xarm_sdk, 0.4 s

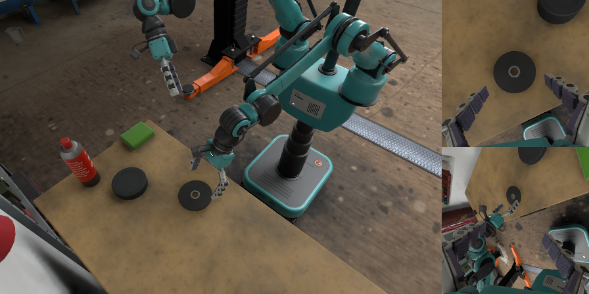R 717 -207 260, 21 59 -78, -58 -56 -59, 116. L 814 -18 51, 40 -13 -91, -25 -97 3, 116. Camera 1133 321 829, -48 -40 -78, -65 76 1
right.set_servo_cartesian([716.6, -207.1, 259.9, -142.9, 13.1, -36.0])
right.set_gripper_position(850)
left.set_servo_cartesian([813.6, -18.5, 51.3, 178.2, -25.0, -13.8])
left.set_gripper_position(850)

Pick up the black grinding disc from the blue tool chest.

right.set_servo_cartesian([716.3, -206.6, 259.3, -142.9, 13.2, -35.9])
left.set_servo_cartesian([821.0, -20.5, 26.3, 179.8, -24.2, -14.3])
